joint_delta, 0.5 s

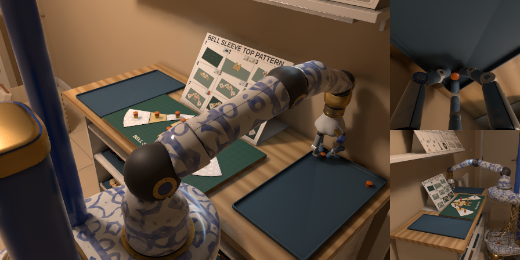R joints 11 68 21 47 -22 68 -103, 694 -27 19, 0 -1 -100, -34 94 -1, 21, tips 0 -18 146, 16 9 146, -16 9 146. Torso joints 508. Base. Camera -204 -431 693, 54 63 -55, 76 -65 0

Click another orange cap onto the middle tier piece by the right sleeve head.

R500501499500499499500479t500511496i487493494m513493494 B500500500
